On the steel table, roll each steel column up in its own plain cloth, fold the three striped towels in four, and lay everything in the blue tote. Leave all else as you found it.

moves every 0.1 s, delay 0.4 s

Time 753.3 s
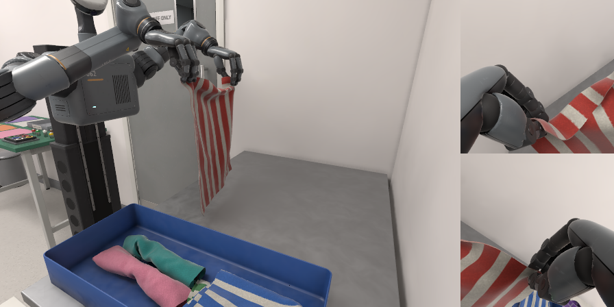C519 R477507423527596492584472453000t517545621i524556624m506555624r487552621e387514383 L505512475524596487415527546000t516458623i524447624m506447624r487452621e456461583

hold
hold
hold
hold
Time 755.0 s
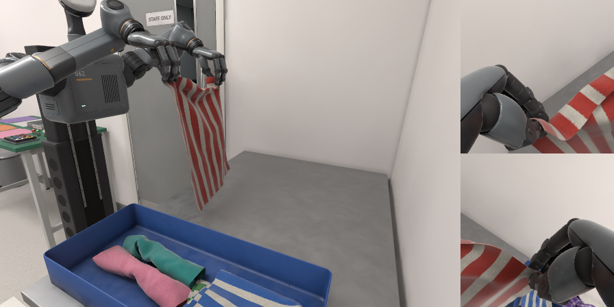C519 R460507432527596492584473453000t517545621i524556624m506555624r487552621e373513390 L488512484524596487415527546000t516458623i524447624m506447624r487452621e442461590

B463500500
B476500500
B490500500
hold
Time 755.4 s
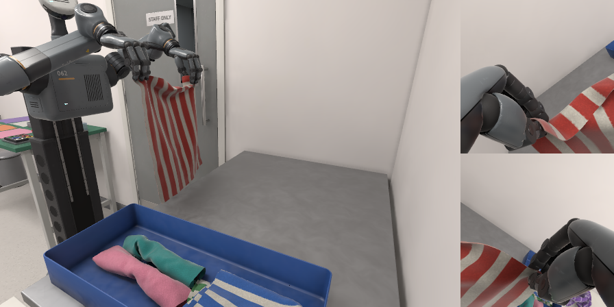C519 R435506444527596491584472453000t517545621i524556624m506555624r487552621e346513404 L463511497524596487415527546000t516458623i524447624m506447624r487452621e415461604

hold
hold
hold
hold
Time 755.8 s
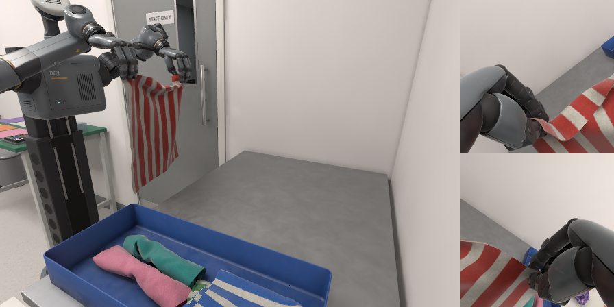C519 R429506447527596491584472453000t517545621i524556624m506555624r487552621e340513407 L457512500524596487415527546000t516458623i524447624m506447624r487452621e410461607

hold
hold
hold
hold
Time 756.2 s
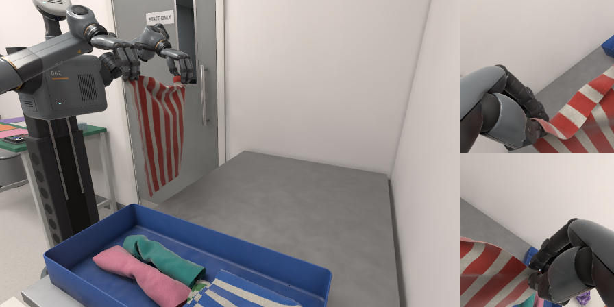C519 R430507447527596491584472453000t517545621i524556624m506555624r487552621e341513407 L458512500524596487415527546000t516458623i524447624m506447624r487452621e410461607

hold
hold
hold
hold
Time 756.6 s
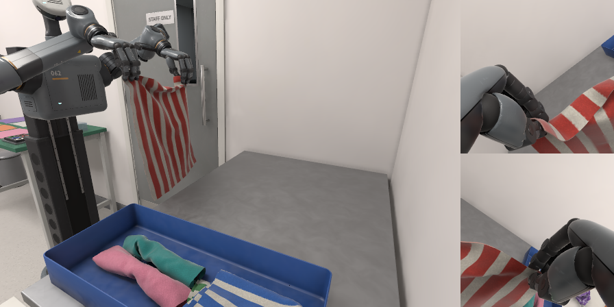C519 R430507447527596492584473453000t517545621i524556624m506555624r487552621e341513407 L458512500524596487415527546000t516458623i524447624m506447624r487452621e410461607

hold
hold
R498508501500500502500 L499511501501500501500
R498517503500500503500 L498523502501500502500
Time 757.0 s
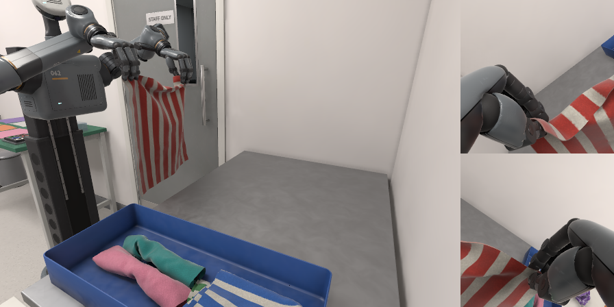C519 R430507447527596491584472453000t517545621i524556624m506555624r487552621e341513407 L458512500524596487415527546000t516458623i524447624m506447624r487452621e410461607

R498522503500500504500 L498529502501500503500
R499523503500500504500 L499529502501500503500
R498524502500500504500 L498530502502500503500
R498526502500499504500 L498531502502500503500e507503493
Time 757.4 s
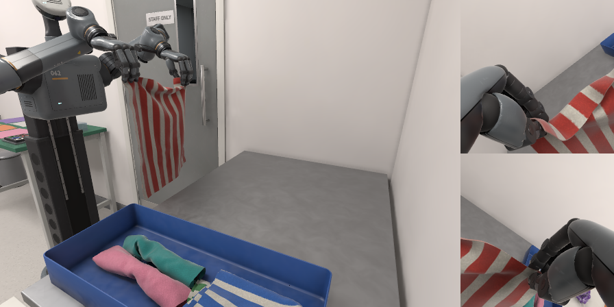C519 R429509447525596491584474453000t517545621i524556624m506555624r487552621e340514407 L458515500523597488415526546000t516458623i524447624m506447624r487452621e410461607

R498527502500499504500 L499532501501500502500e507503492
R499529501500500504500 L499533500501500503500e509507492
R500531501501500504500 L500535501502500503500e512514493
R500533500502500504500 L500536501502500504500e513515492
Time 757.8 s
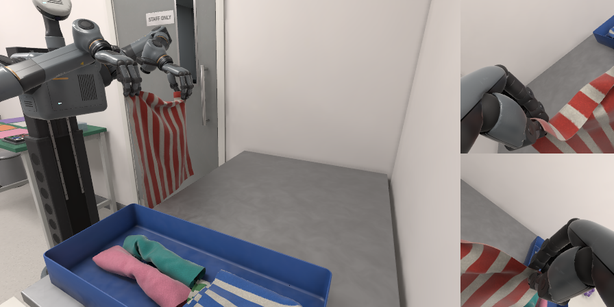C519 R429520449519598491586479453000t517545621i524556624m506555624r487552621e339518407 L457528501518598490414521547000t516458623i524447624m506447624r487452621e413464606

R500535500503500504500 L500537500502500504500
R500537500502500504500 L499538499502500504500
R500538500502500504500 L499539500502500504500
R501538499502500503500e493511502 L501538500502500504500
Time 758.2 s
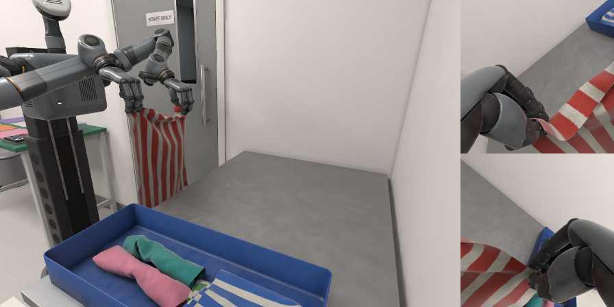C519 R428533449514599492587484453000t517545621i524556624m506555624r487552621e337522408 L456543501514599493413516547000t516458623i524447624m506447624r487452621e417467602

R502537499503500503500e494510502 L501537500502500504500
R503537499503500504500t502512495e496511503 L502537500502500504500
R505538498502500504500 L502536499502500504500e511520488
R507537496502500504500 L503535498502500504500e511522489
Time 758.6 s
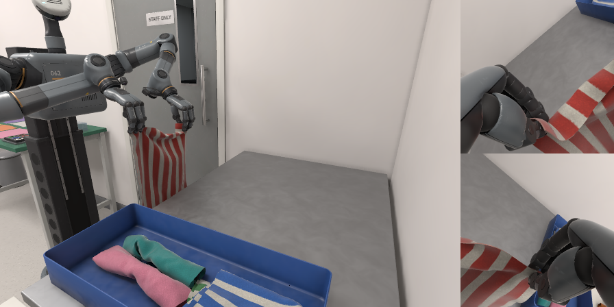C519 R428551449507600496588492453000t517546621i524556624m506555624r487552621e333529409 L456562501507600496412508547000t516458623i524447624m506447624r487452621e424474596

R509535495502500504500 L504532498502500504500
R510533495502500504500 L504528497502500504500
R513530493503500504500 L506524497502500504500
R516528491503500505500 L509521496503500504500
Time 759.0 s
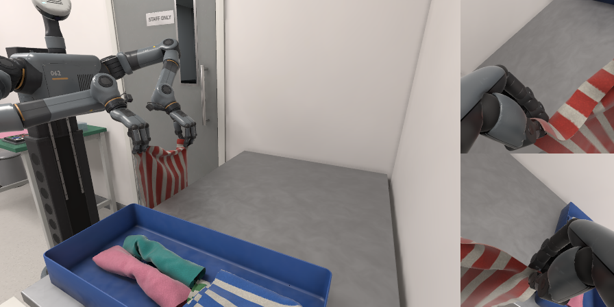C519 R430568448501600499588499453000t517546621i524556624m506556624r487552621e333534410 L457578501501600500412501547000t516458623i524447624m506447624r487452621e429482591

R520526489503500505500 L512519493503500505500
R523525488503500505500 L514518492503500506500
R524522487503500505500 L516515492503500505500e503501477
R524519487503500505500 L516512491503500505500e502500477
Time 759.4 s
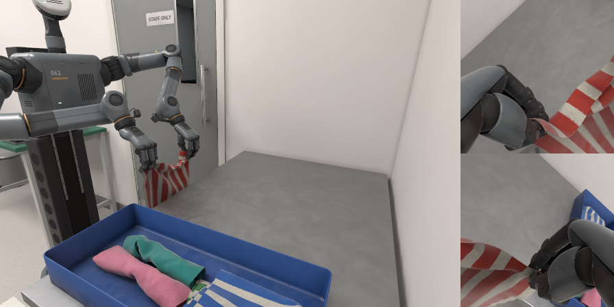C519 R435581445493600503588508453000t517546621i524556624m506556624r487552621e336538413 L459589500494600503412493547000t515458623i524447624m506447624r487452621e432488584

R522516488502500504500 L516509490502500504500e502503478
R520514489502500503500 L515508491502499504500
R520512490502500503500 L516507492502499504500
R520511489502500503500 L517506491503500503500
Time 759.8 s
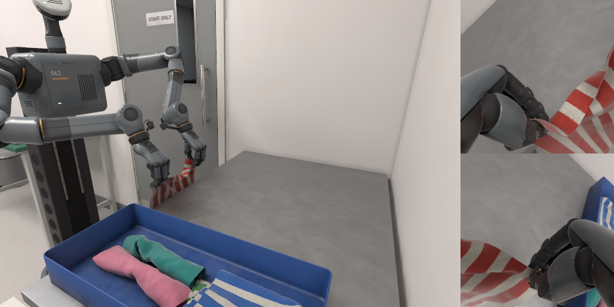C519 R445592440485598508587517453000t517546621i524556624m506556624r487552621e345539418 L466596496485599508413483547000t515458622i524447624m506446625r487452621e434489575

R520509489502500504500 L518504490503500503500
R518508490502500504500 L517502490502500503500
R511504494 L511501493501500502500
hold
